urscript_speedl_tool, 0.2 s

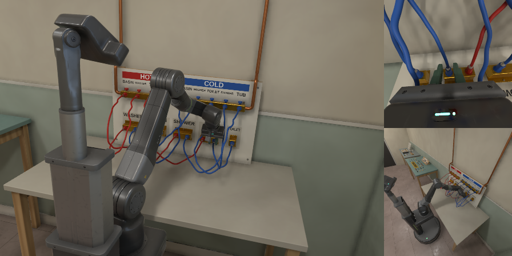R 150 585 1431, 12 84 54, -97 0 22, 26. Base. Camera 1531, 2 34 94, 100 -6 0

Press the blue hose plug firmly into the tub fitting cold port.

speedl(in_tool([-0.005, 0.000, 0.040, 0.06, 0.02, 0.01]), a=5)
rq_move(233)
set_base([0.000, 0.000, 0.00])
